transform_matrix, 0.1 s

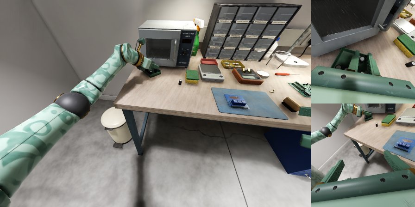R 412 -270 165, 51 71 -48, 76 -64 -14, 110. L 837 100 43, 62 -56 -55, -66 -75 2, 21. Camera 260 12 340, 68 10 -73, 15 -99 0
right matrix: 0.411 0.755 0.510 0.412 0.291 -0.639 0.712 -0.270 0.864 -0.144 -0.483 0.165; gripper: 0.110
left matrix: 0.427 -0.656 0.623 0.837 -0.347 -0.755 -0.557 0.100 0.835 0.022 -0.550 0.043; gripper: 0.021

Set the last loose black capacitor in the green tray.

right matrix: 0.411 0.755 0.511 0.412 0.291 -0.639 0.712 -0.270 0.864 -0.144 -0.483 0.165
left matrix: 0.428 -0.655 0.622 0.831 -0.348 -0.755 -0.556 0.093 0.834 0.021 -0.551 0.067
